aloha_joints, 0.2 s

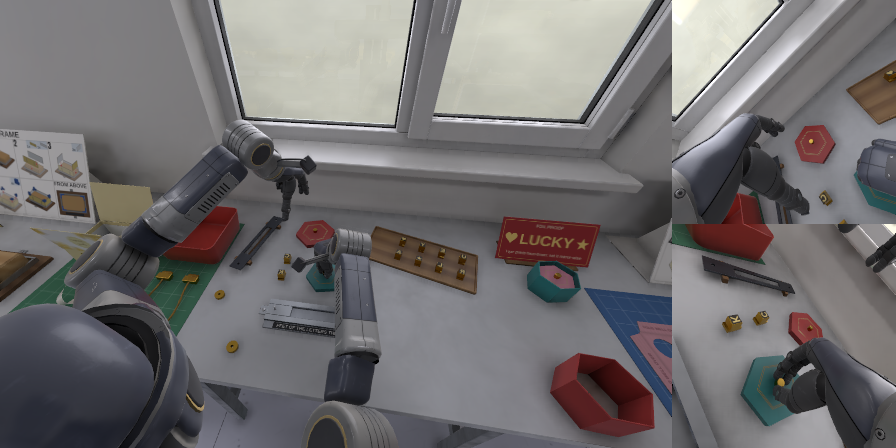R joints -69 61 60 55 -34 -60 -26, 502 238 29, 0 0 -100, 69 73 0, 6, tips 15 36 124, 24 57 125, 6 57 125, -10 40 59, -22 40 53. L joints 61 75 -63 92 57 -83 26, 558 347 200, 0 0 -100, -99 -11 0, 96, tips 15 12 123, 23 -106 124, 6 -106 125, -10 -40 69, -21 -38 64. Torso joints 498. Base. Camera 110 36 606, 68 29 -67, 40 -92 0
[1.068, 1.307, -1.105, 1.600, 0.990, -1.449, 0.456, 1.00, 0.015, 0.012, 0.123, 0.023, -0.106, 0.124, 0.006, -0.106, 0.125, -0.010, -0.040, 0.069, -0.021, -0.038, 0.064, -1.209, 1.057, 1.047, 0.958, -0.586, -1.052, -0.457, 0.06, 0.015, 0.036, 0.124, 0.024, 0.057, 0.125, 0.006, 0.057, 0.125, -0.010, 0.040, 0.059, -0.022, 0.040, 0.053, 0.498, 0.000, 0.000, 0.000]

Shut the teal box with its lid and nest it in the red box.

[1.060, 1.296, -1.113, 1.587, 0.976, -1.437, 0.457, 0.94, 0.015, 0.004, 0.124, 0.023, -0.095, 0.125, 0.006, -0.098, 0.125, -0.010, -0.040, 0.066, -0.021, -0.039, 0.060, -1.208, 1.058, 1.047, 0.957, -0.586, -1.052, -0.456, 0.00, 0.016, 0.043, 0.122, 0.023, 0.053, 0.124, 0.006, 0.055, 0.124, -0.010, 0.040, 0.059, -0.021, 0.041, 0.052, 0.498, 0.000, 0.000, 0.000]
